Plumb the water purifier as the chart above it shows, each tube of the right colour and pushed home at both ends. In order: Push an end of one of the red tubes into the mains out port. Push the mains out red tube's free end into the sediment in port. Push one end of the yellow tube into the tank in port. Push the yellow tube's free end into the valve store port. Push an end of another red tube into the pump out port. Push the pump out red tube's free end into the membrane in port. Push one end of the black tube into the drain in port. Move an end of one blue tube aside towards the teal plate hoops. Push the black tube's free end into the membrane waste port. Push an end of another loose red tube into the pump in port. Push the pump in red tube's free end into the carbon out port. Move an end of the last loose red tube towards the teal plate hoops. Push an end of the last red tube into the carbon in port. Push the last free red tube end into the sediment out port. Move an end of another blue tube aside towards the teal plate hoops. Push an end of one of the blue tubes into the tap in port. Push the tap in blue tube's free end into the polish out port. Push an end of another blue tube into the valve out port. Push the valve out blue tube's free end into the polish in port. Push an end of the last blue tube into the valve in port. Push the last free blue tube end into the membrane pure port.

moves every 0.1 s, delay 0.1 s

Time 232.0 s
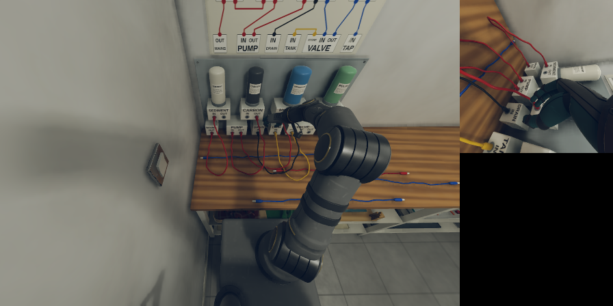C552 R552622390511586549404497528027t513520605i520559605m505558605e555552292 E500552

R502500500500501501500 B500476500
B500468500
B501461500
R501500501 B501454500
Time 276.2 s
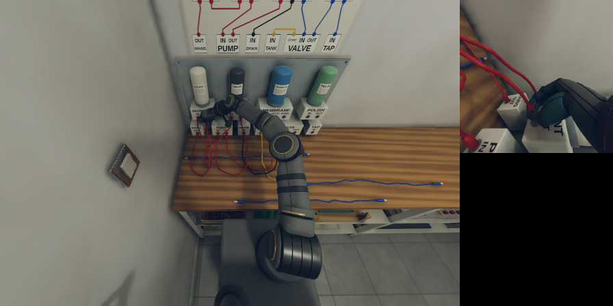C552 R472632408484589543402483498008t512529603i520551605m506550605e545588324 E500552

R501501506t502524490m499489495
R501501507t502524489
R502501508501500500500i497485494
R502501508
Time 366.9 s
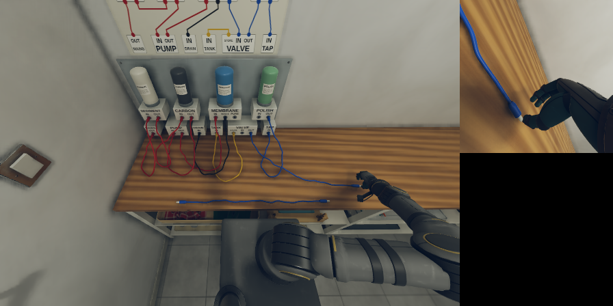C552 R661667337539591517504480598026t513520604i520559605m505558605e602585254 E500552

R492517502500506500500t500502500i500498500m500498500
R495516501t501511497i499494499m500495498
R497513501t499493502i500503501m500504502
R499508501t499493502
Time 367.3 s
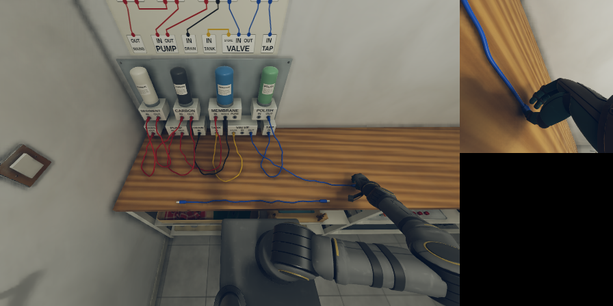C552 R658673338540591514511480597013t513528603i520554605m505553604e604590251 E500552

Rt500490503i501504501
hold
Rt501492502
hold
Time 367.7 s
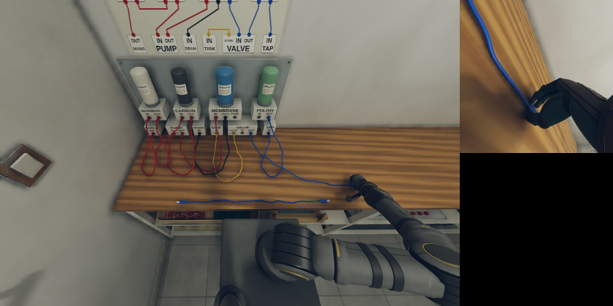C552 R658674338540591514511480597018t512526604i520556605m505557606e604592251 E500552

Rt501498501i500497500m500496500
Rt501502501i500495500m500494500
Rt501503501i500494500
Rt501503501i500494500m500494500
Rt501500500i500498500m500498499
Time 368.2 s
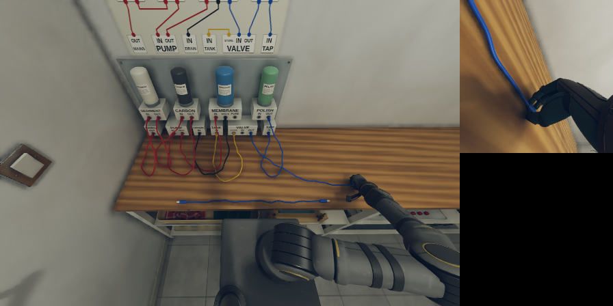C552 R658674338540591514511480597013t511527604i520552606m505553606e604592251 E500552

Rt502508497i499496498m500495497
Rt503516494i498492497m500492496
Rt504522491i498490496m499490495
hold
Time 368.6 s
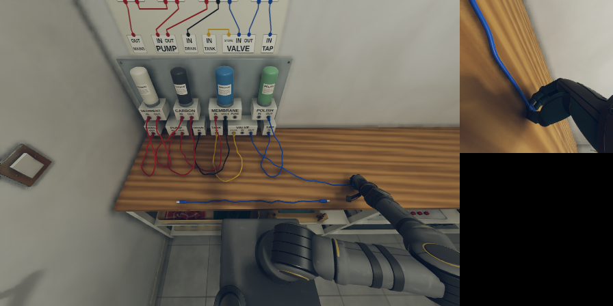C552 R658674338540591514511480597009t511529604i520551605m506551605e604592251 E500552

Rt504520492i498489496m499490496
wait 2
R498491502
R494479504500498500500
R485464509499493499500t503517494i499491497m500492497
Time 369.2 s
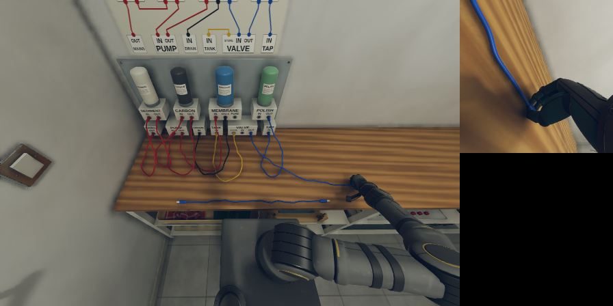C552 R658674338540591514511480597009t512529604i520551605m505550605e604591251 E500552

R476456512498488499500t502514495i499493497m500494497
R469451516498484499500e477450516
R466449517498482499500t503516494i498492497m500493497e473451518
R466448518498481499500t503518493i498490497m499491496e470456518
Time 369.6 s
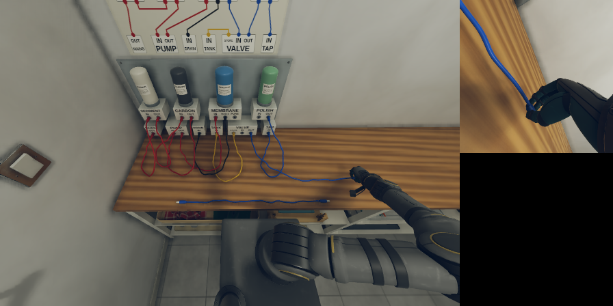C552 R650659342539590518498482598009t512529604i520551605m505550605e598576254 E500552

R465448518498480499500t503520492i498489496m499490496
R465449517498480500500
R465449518497480499500
R463452520497480499500
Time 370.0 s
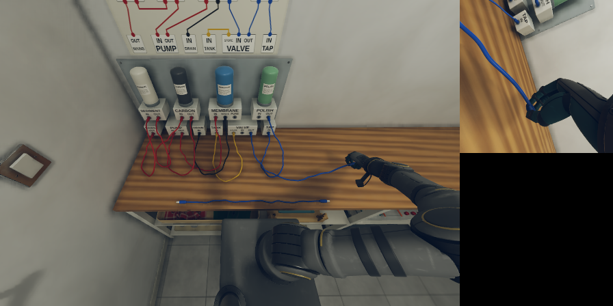C552 R637639348535590525474484595009t512529604i520551605m505550605e587561260 E500552

R459457522498479499500
R453467524498479499500
R450477526499478498500
R446488528499478498500
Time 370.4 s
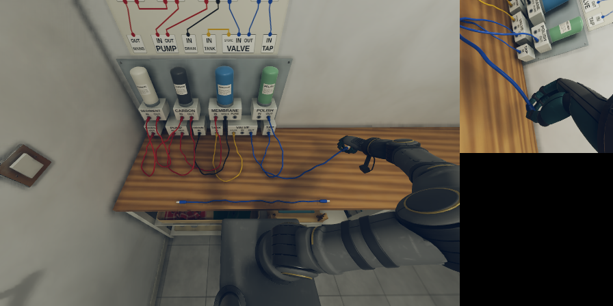C552 R622623356530591531449488585009t512529604i520551605m505550605e578554264 E500552

R445496528499479498500t502514495i498492497m500494497
R443502529499479498500
R443504529499479498500
R443505529500480498500
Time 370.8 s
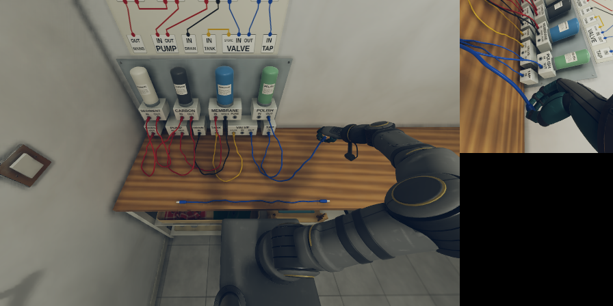C552 R601620366523590536427491568009t512529604i520551605m505550605e576553269 E500552

R444505529500480498500
R444505529500480497500
R444505529499479497500
R444504529499480498500
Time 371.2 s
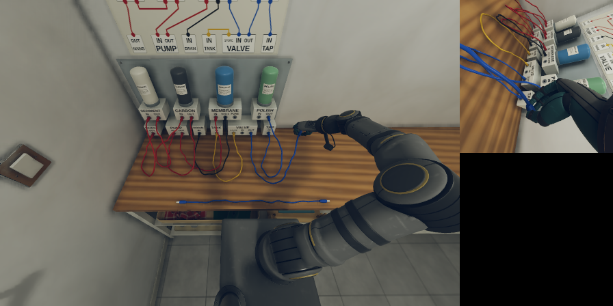C552 R579622377516590541412494547009t511529604i520551605m505550605e577556277 E500552

R444504529499480498500t502516494i499491497m500493497
R444505529500480498500t503518493i499490497m500492497
R445505529500480498500t503520492i499489496m500491496
R453507530500483498500
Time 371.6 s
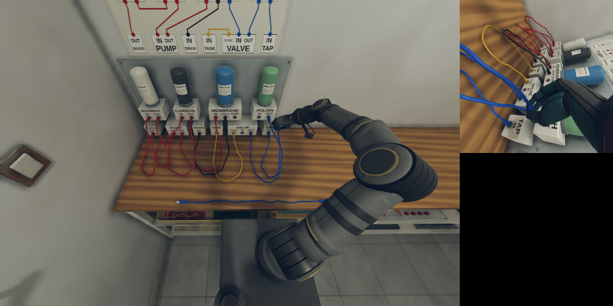C552 R558624388507590543402498522009t511529604i520551605m505551605e577560289 E500552

R462508531500487498500
R477511530500492499500
R488513527500496500500
R496513524
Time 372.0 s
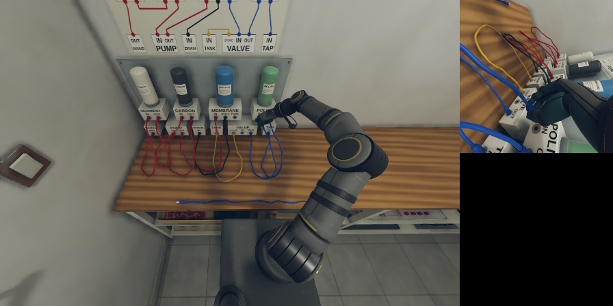C552 R542627399501590544400500503009t511529604i521550605m506551605e573569304 E500552

R499511520
R500507513
hold
Rt504517494i497492497m499492497
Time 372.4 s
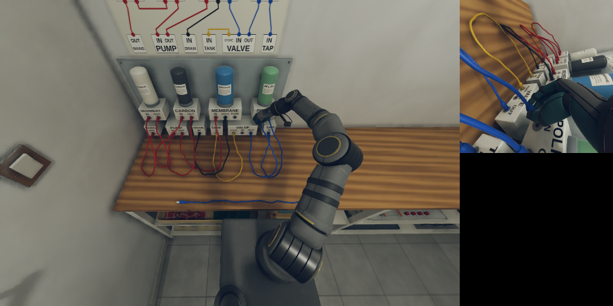C552 R541632407501590543400500502009t511529604i521550605m506551605e571576311 E500552

Rt504514495i498493497m499493497
hold
hold
Ri498493498
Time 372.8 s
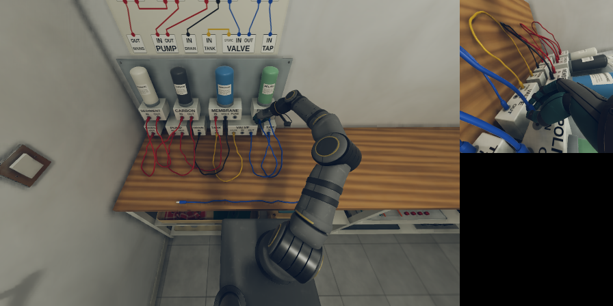C552 R541632407501590544400500502009t512529604i521551605m506551605e571577312 E500552

hold
R501499499
hold
hold
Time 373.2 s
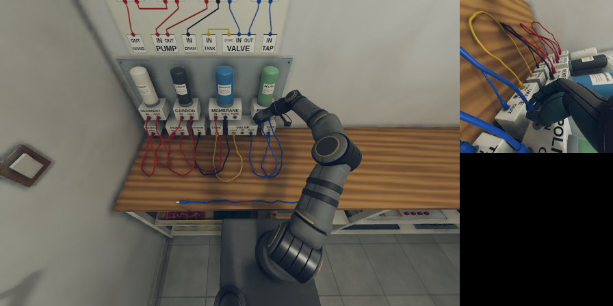C552 R541632407501590544400500502009t512529604i520551605m506551605e571577311 E500552

hold
R501500502
R501500505499501500500
R501500506
R500500506
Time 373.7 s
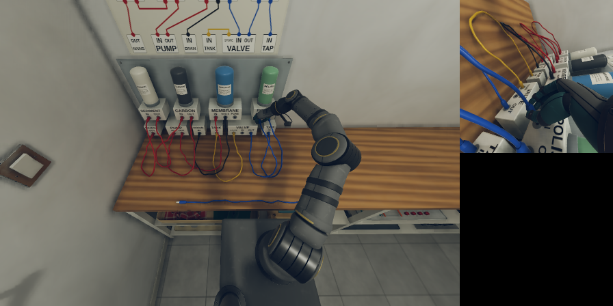C552 R542632408501590543400500503009t512529604i520551605m506551605e570577312 E500552

R501499506
R501500505
R500500503
hold
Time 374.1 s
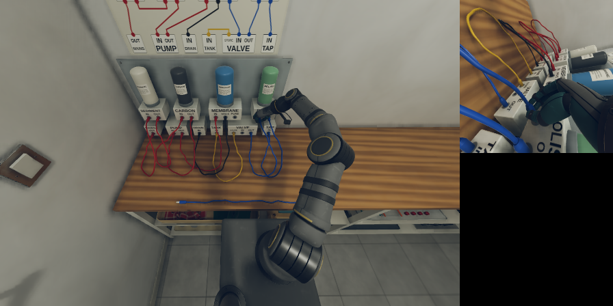C552 R542632410501590543400500503009t512529604i520551605m506551605e569579314 E500552

Rt502516494i499491497
Rt502518493i498490496m499492497
Rt503520492i498489496m499491496
Rt503523490i498487495m499489495
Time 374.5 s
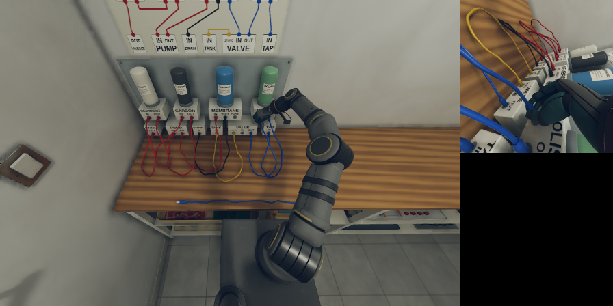C552 R542632410501590543400500503009t512529604i520551605m506551605e569580314 E500552

R501500503t504525489i498486495m499488495
R501500505t504526488i497486494m499488494
R501500506
R501500507m498487494
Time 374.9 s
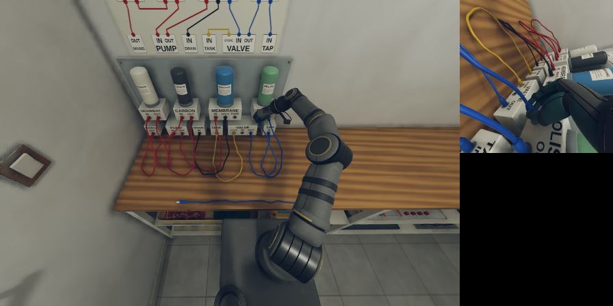C552 R542632410501590543400500503008t513530604i521551605m506550605e568580315 E500552

R501501507
R502501508
hold
hold
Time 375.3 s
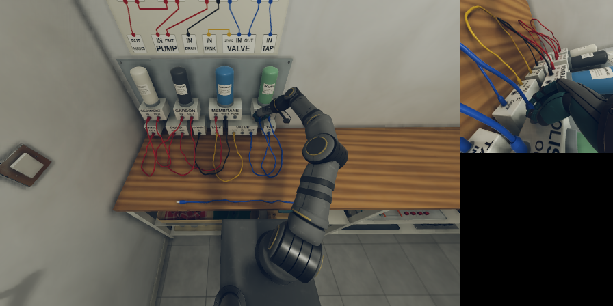C552 R542632412501590543400500502008t513530604i519552605m505550605e568582317 E500552

Rt502525488i498484494
hold
hold
R501501502t500513495i498492497m500493497
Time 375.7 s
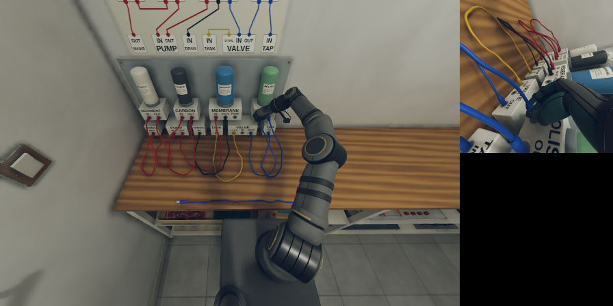C552 R542632412501590543400500502008t513530604i521552605m505551606e567582317 E500552

R499500499501501500500t500499500i499500500m500499500
R500501495503500500500i499501500m500501500
R500502490505499500500t500499500i499502500m500502500
R501503486505498500500t501499500i500502500m500503500
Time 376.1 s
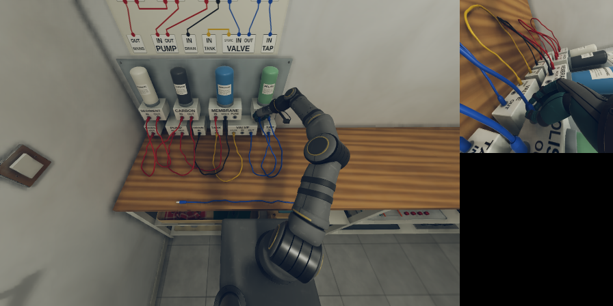C552 R541632411501590544400500503011t513528604i520553606m505551606e568580315 E500552

R501503484505498500500t501498500i500503500m500503500
R501504485505497500500t501497500i500503500m500504500
R501503487505498500500i500502500
R501502491504499500500t500497500
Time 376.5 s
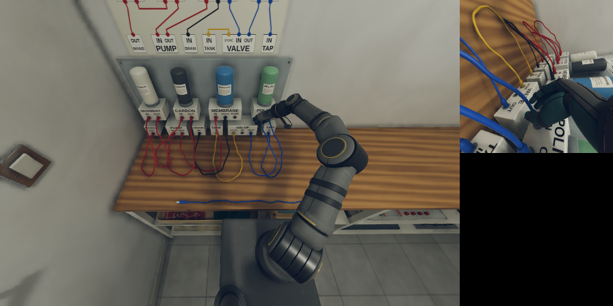C552 R542633406500586550400500500017t513526604i520556606m505555606e574575309 E500552

Rt499498500
Rm501500499
hold
hold
Rt500502500i500496499m500497500
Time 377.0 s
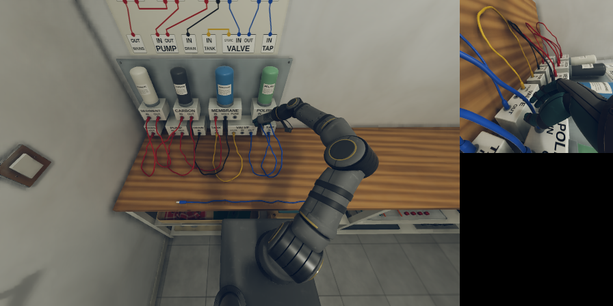C552 R542634404499585553400500499021t513523604i520556606m505557605e576574306 E500552

Rt500504500i500494499m500496500
Ri500495500m500496500
Rt500503500i500496500m500496500
Rt500503500i500496500m500496500
Rt500503500i500496500m500496500
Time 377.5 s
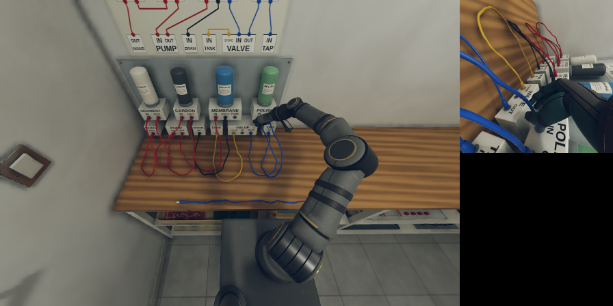C552 R542634404499585553400500499012t513527604i520551605m505552605e576574306 E500552

Rt500503500m500496500
Rt500504499i500498499m500498499
Rt502519492i498491496m499491495
Rt500501500i500499500m500499500
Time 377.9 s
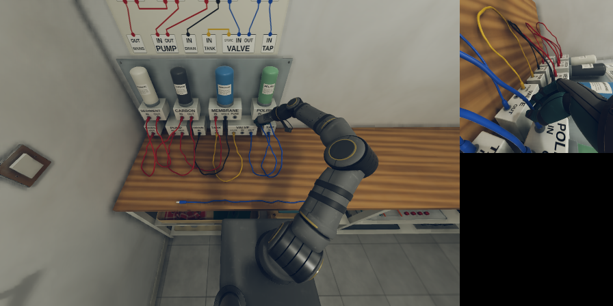C552 R542634404499585553400500499005t513530604i520547605m505548605e576574306 E500552

Rt501513495i499494498m499493497
Rt503526487i498488495m499486493
R500500501t505533481i496484492m499483490
R500499504t505530483i497487493m499484491
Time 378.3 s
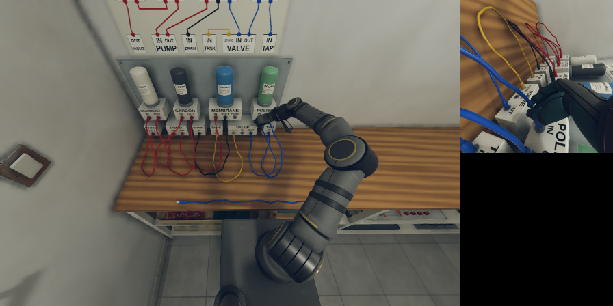C552 R542634404499585553400500499002t512532603i520544604m505548605e576574306 E500552

R501499507t504527485i496489495m500485492
R501499509t504524488i496491496m499486493
R502500511t503521490i498492497m498487494
R502501513t503518492i499493497m499488494
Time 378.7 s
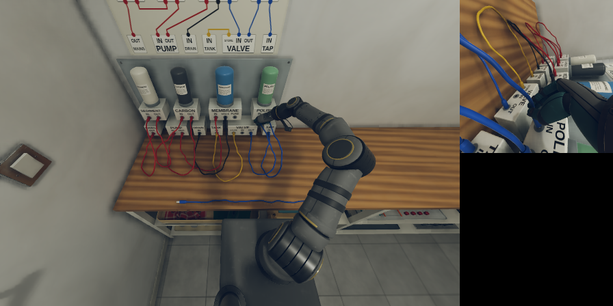C552 R542633405499585553400500499000t512533603i519543604m505549605e575575308 E500552

R502501515t503516494i499494498m500489496
R502501515t502514495i498495498m500490496
R502501516t502513495m500491496
Rt502512496i499496499m500492497
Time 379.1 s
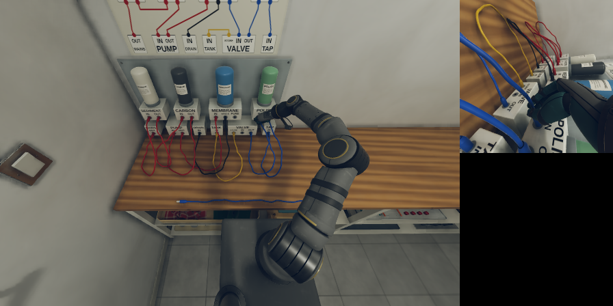C552 R542633408499585553400500498000t512533603i519543604m505548605e574577311 E500552

R502502512
Rt502517493i499493497m499489495
hold
Rt501516493m498489496
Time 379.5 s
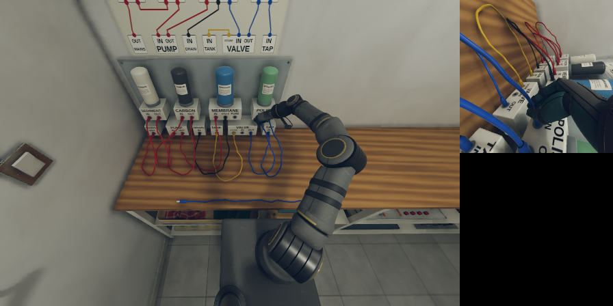C552 R542633409499585553400500498000t514533603i520543604m507549605e574577312 E500552

Ri498495498
Rt501517493i498494498
R501501510
R501500505t501511496i499499499m498493498
R500499500t499497500i500509501m499502500
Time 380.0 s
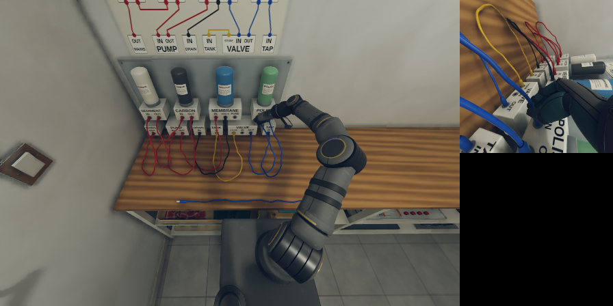C552 R542633409499585553400500498000t514534603i520543604m507549604e574577312 E500552

R500499499t499488501i501515501m499509501
R500498500500500500500t499485501i500515501m499510501
R499489497t498487501m499510501
R498480492499501500500t499494500i500504500m500505500
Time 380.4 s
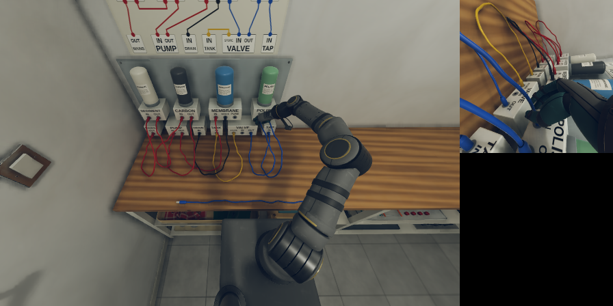C552 R542633407499585553400500499017t513525604i520555605m505555605e574576308 E500552

R494475479497505501500t500499500m500501500
R488477467494509502500
R482484458490513503500m500499500
R477492455488516504500
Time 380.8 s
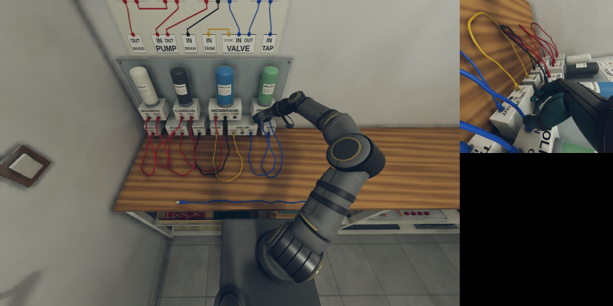C552 R540625400501586550400499504027t513520604i520559605m505560605e573567302 E500552

R473500456488517506500
R470505459489517507500
R466510464490517509500
R463514467491517510500
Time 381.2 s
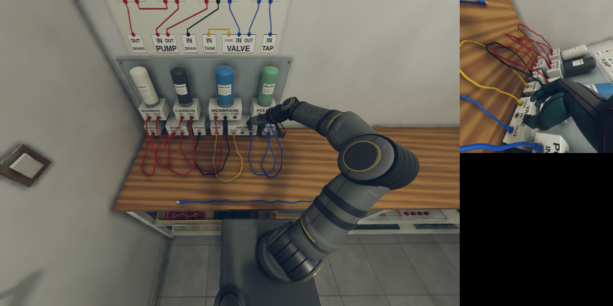C552 R531624383505593537404494526026t513520604i520559605m505559605e568555289 E500552

R462517469491517511500
R461518470492516511500
R461518471492516511500
R461518471492516510500
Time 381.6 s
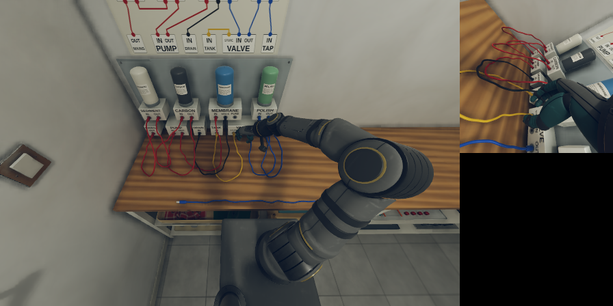C552 R516630371499597526413486548026t513520604i520559605m505559605e562550283 E500552

R461518470492517510500
R461517470492517511500
R461518470492517511500
R461518471492516511500
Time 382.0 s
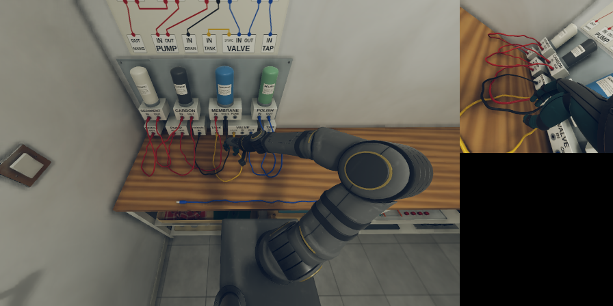C552 R501637359490598517428482567026t513520604i520559605m505559605e562550283 E500552

R461518471492516511500e520523532
R462518471492517511500e517529539
R462518470492517511500e507531543
R461519471492517511500e493532546
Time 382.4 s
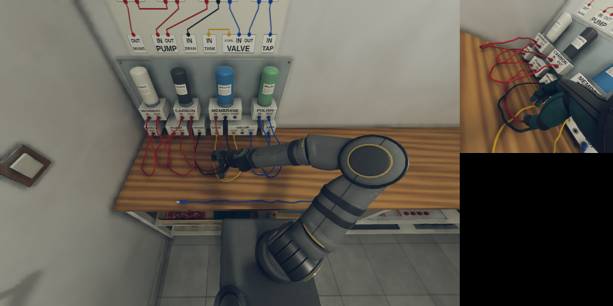C552 R486644348479597509447481583026t513520604i520559605m505559605e568557293 E500552

R458521473494517511500e479534549
R457524475495517511500e466537549
R462527469497516511500e458539544
R470528462499516511500e452539538
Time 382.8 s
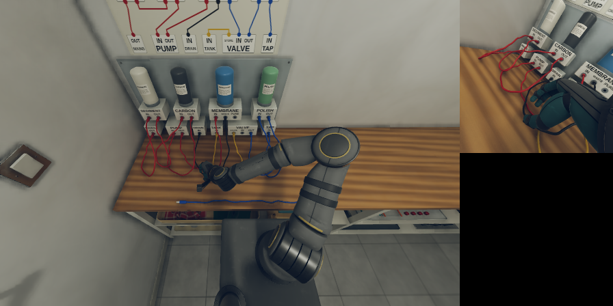C552 R470652337467594507470483594026t513520604i520559605m505559605e562570311 E500552

R478527457500515511500e449539530
R483525458501513510500e447536521
R488520465501511508500e454532513
R492515475501508506500
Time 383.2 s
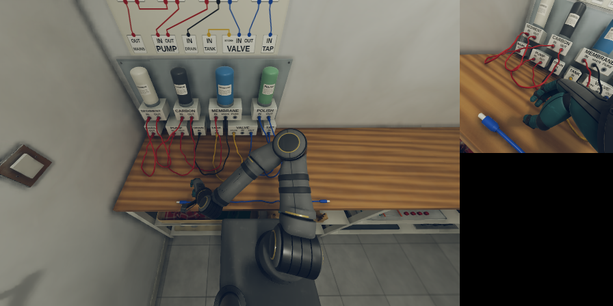C552 R460662322456589513491481598026t513520604i520559605m505559605e543585323 E500552

R496508486
R499503495
hold
hold
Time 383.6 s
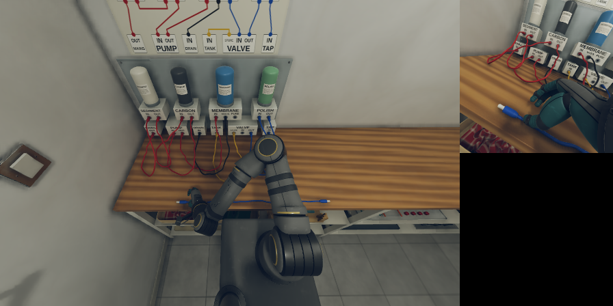C552 R458666315453586517499480598026t513520604i520559605m505559605e534591325 E500552

hold
hold
R493505500t500502500i500498500m500498500
R484510500t501509498i499496499m500495498
R478515499t500501500i500499500m500498500
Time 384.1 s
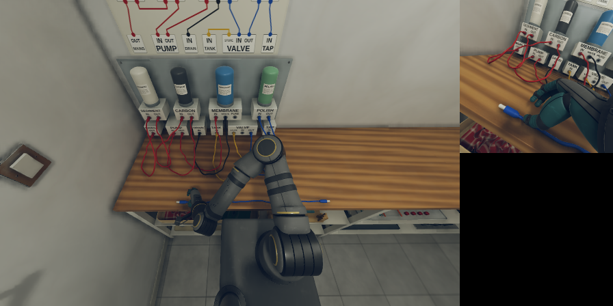C552 R456667315453586517499480598025t513521604i520558605m505558605e533591325 E500552

R479516499t501510498i499495499m500495499
R486516499t502521492i499489497m500490496
R493513500t500501500i500499500m500499500
R499508501t499490503i501504502m500505502
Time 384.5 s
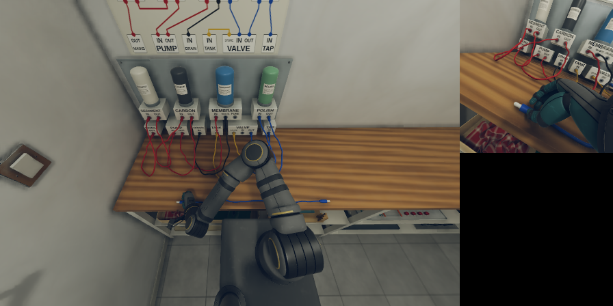C552 R449673315453587517499480598005t514534601i519550603m505552603e525597324 E500552

Rt498486504
Rt498488503i500504501m500504502
R501502500i500501500m500501501
Rt498490502m500499500
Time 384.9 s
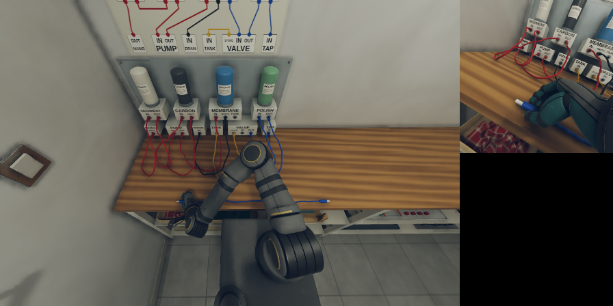C552 R449674315453586517498480598018t514527604i520557606m505558606e524598324 E500552

Rt498497501i500496500m500496499
Rt499501501i500494500m500493499
Rt499502501i500494500
Rt499502501i500494500m500495500
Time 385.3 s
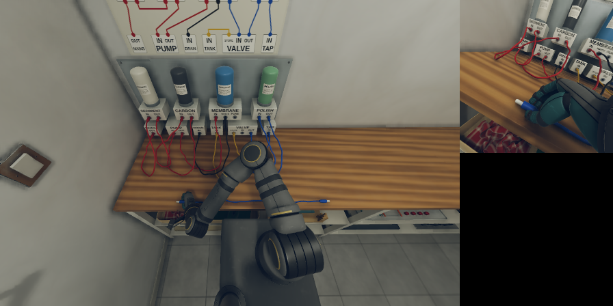C552 R449674315453586517498480598012t514528604i520553606m505553605e524598324 E500552

Rt499502499i499497499m500498499
R500502501t500510496i499493497m500495497
Rt501517492i498490495m499491495
Rt501518492
Rt501518492i498489496m499490496
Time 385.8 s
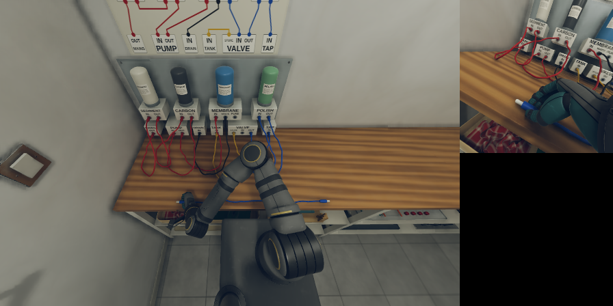C552 R449674315453586517498480598009t514530604i520551605m505552605e524598324 E500552

Rt501518493
hold
hold
hold
